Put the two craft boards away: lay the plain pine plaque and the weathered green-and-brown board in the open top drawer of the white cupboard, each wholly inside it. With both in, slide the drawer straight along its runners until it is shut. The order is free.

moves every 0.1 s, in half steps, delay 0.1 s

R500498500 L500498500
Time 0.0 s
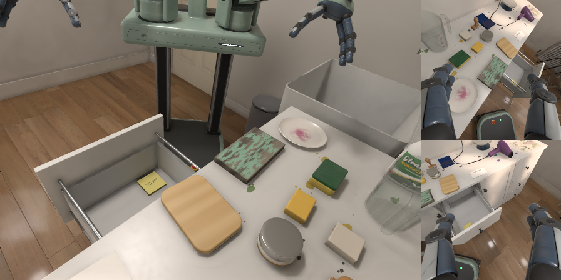C542 R411550386519566427403500475126t500425646i512574647m488574647e412517450 L575547392470567432405473515126t500575645i512426647m488426647e580515453

R500504500 L500504500
R500516500e500518500 L500516500e500518500
R500534500e500536500 L500534500e500536500
R500550500e500552500 L500552500e500552500
R500560500e500558500 L500560500e497560501
R500558500e500558500 L500558500e500558500
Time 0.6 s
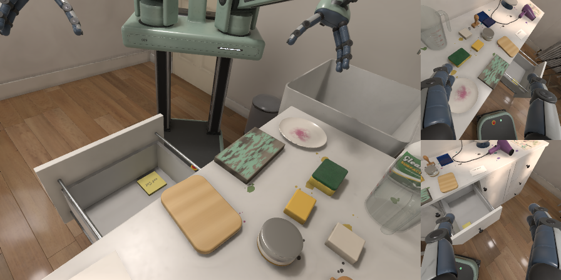C542 R411555386519566427403500474126t500425646i512574647m488574647e412523450 L575553392470567432405473515126t500575645i512426647m488426647e580520453

R500552500e500552500 L500552500e500552500
R500540500e500542500 L500540500e500542500
R500540500e500542500 L500538500e498540499
R500534500e499538497 L500532500e498538499
L500520500
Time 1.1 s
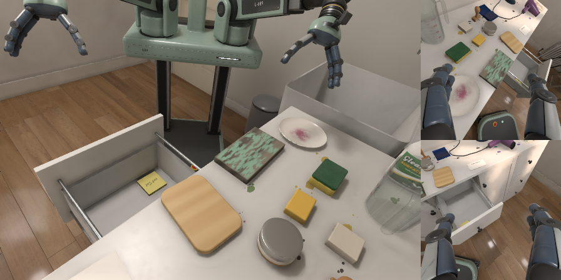C542 R411567386519566427403500474126t500425646i512574647m488574647e412534451 L575564392470567432405473515126t500575645i512426647m488426647e580532453

hold
hold
hold
hold
hold
hold
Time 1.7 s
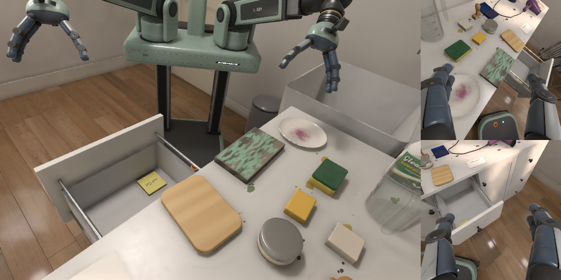C542 R411569386519566427403500474126t500425646i512574647m488574647e412537451 L575567392470567432405473515126t500575645i512426647m488426647e580535453

Lt500504498i500496498m500496498
Lt500513492i500487493m500487493
Lt500521485i500478487m500478487
Lt500523482i500476484m500476484
hold
Lt500508493
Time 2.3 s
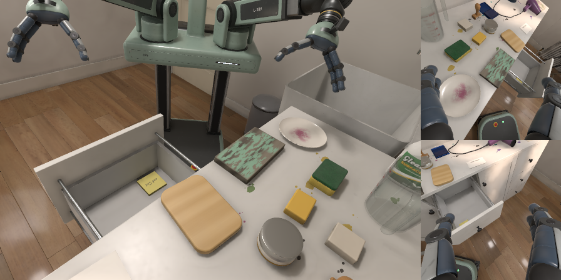C542 R411569386519566427403500474126t500425646i512574647m488574647e412537451 L575567392470567432405473515126t500594633i512407636m488407636e580535453

hold
hold
L488512488500506496500t500495504i500506503m500506503
L475528477502514490500t500488510i500513508m500513508
L460546463503522484500t500488510i500513508m500513508
L448556455503528479500t500488509i500512508m500512508
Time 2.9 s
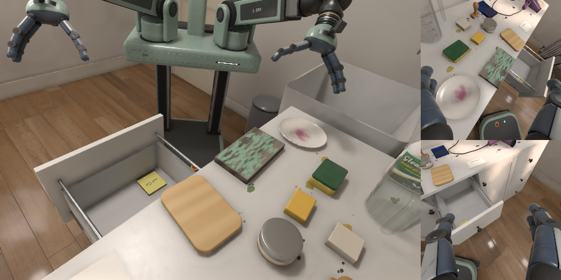C542 R411569386519566427403500475126t500425646i512574647m488574647e412537451 L573569390470568433405476518126t500597630i512405633m488405633e579536451

L442562450505532476500t500488508i500512508m500512508
L438564449505532476500t500489508i500511508m500511508
L438566449506532474500t500491506i500504503m500504503
L440566449503532475500t500497502i500505503m500505503
L442564450503532475500t500499501i500503501m500503501
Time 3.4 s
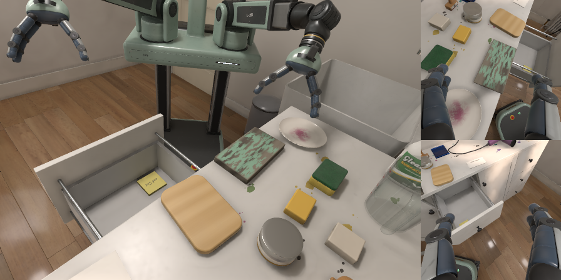C542 R411569386519566427403500475126t500425646i512574647m488574647e412537451 L560583380468576443409491540126t500580643i512420644m488420644e571543437

L444560454504530478500t500495501i500508503m500508503
L453548460504524482500t500498501i500502501m500502501
L465536470502518486500t500493503i500506503m500506503
L481520484502510492500t500501500i500498500m500498500
L492508494
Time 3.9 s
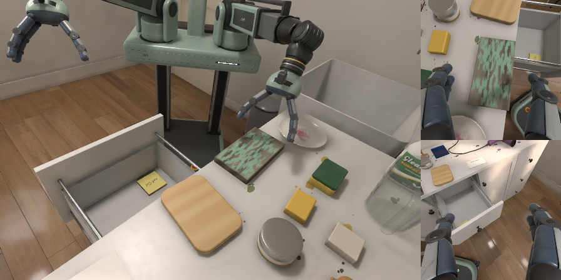C542 R411569386519566427403500475126t500425646i512574647m488574647e412537451 L548596370470582452419504559126t500576645i512426646m488426646e561550423

hold
Li500499499m500499499
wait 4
L502496501
hold
hold
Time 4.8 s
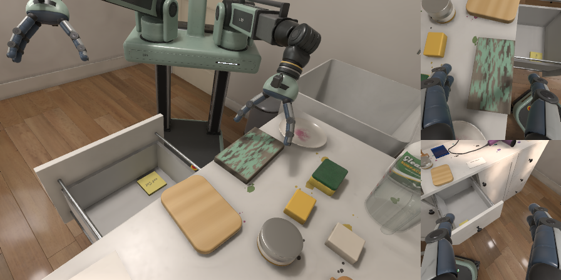C542 R411569386519566427403500475126t500425646i512574647m488574647e412537451 L547597369470583453420505560126t500577645i512424646m488424646e560550422

hold
L494516493
L491536487
L486552482
L484558482
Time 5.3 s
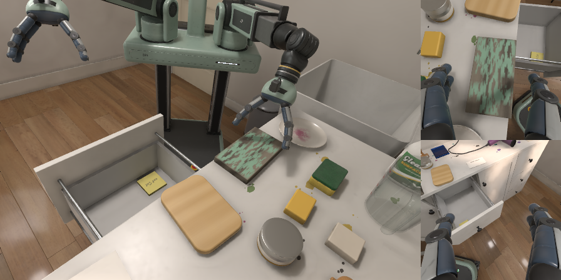C542 R411569386519566427403500474126t500425646i512574647m488574647e412537451 L546601368470583453420505560126t500577645i512424646m488424646e560552421

L486554482
L489550486
L494542490
L496532494
L497518496
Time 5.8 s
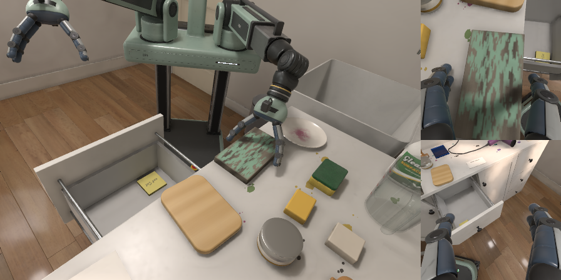C542 R411569386519566427403500474126t500425646i512574647m488574647e412537451 L544613364470583453420505560126t500577645i512424646m488424646e557562418

L498506499
hold
hold
Lt500488501i500511501m500511501
Lt500486501
Lt500487500i500513500m500513500
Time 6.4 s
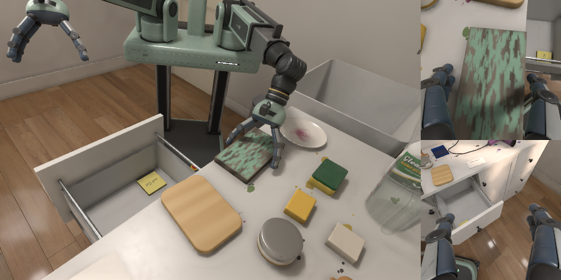C542 R411569386519566427403500474126t500425646i512574647m488574647e412537451 L544615364470583453420505560126t500574645i512427646m488427646e557564417

Lt500492500i500512500m500512500
Lt500504500i500503500m500503500
Lt500496503i500503502m500504502
Lt500482504i500511503m500513503
Lt500468502i500523502m500523502
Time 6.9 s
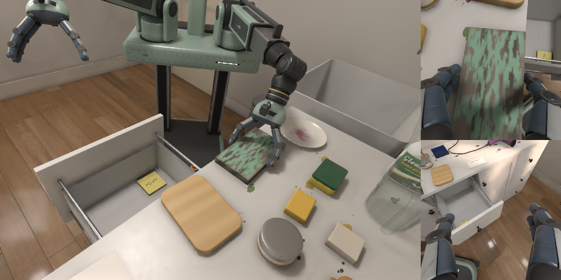C542 R411569386519566427403500474126t500425646i512574647m488574647e412537451 L544615364470583453420505560108t500564647i512440647m488439647e557564417

L500488500m500524502
L501466498t500468499i500525500m500527500
L490438498500498500500i500525500
R500498500 L473420496500494500500t500468498i500518499m500532499
L444428491500490500500
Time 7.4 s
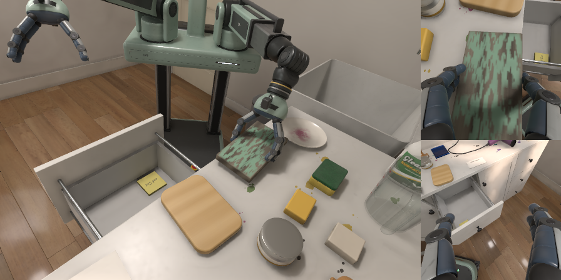C542 R411570386519566427403500474126t500425646i512574647m488574647e412537451 L543608364470583453420505560100t500560647i512448648m488439647e557560417

L415456484500486500500
L392484480500482500500
L381500479500480500500
L378504478500478500500
L378504478500478500500
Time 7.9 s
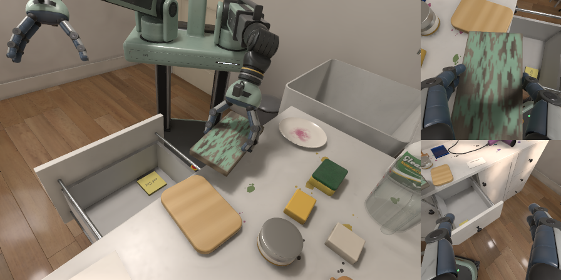C542 R411570386519566427403500475126t500425646i512574647m488574647e412537450 L522601360477583450413505549100t500560646i512448648m488439647e539553416

L378504478497480501500
L380506478497480501500
L380506478499480502500
L380506478500480500500
L380504478500480500500
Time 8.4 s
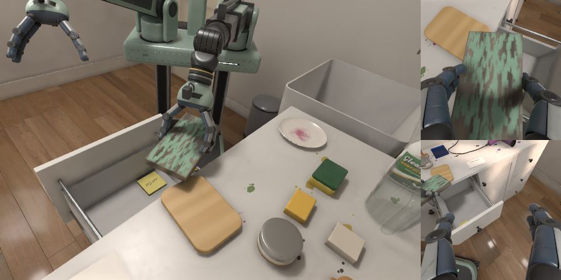C542 R411570386519566427403500475126t500425646i512574647m488574647e412537450 L494603355486583446406505533100t500560646i512448648m488439647e512554412

L383504480500480500500
L399502483500482500500
L422502487500486500500
L449500491499492502500
hold
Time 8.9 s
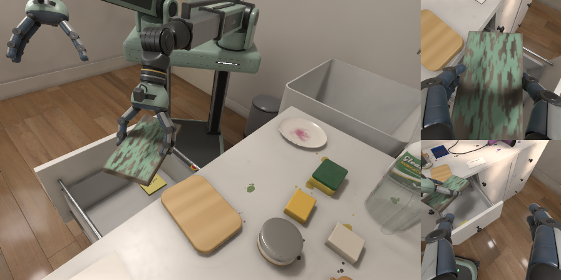C542 R411570386519566427403500475126t500425646i512574647m488574647e412537450 L471605351494583445402506520100t500560646i512448648m488439647e487555407

hold
hold
L500522500
L500548500
L498578499
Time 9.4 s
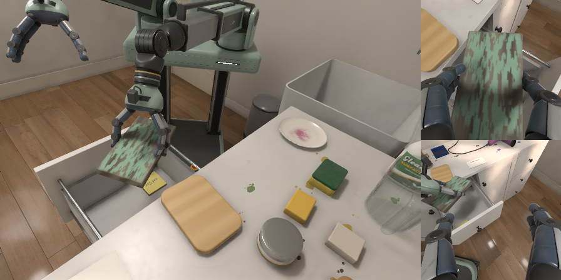C542 R411570386519566427403500475126t500425646i512574647m488574647e412537450 L469607350493583444402505519100t500560646i512448648m488439647e484556407

L500594500
L501604498500502500500
L507604494
L520600485
L531594477
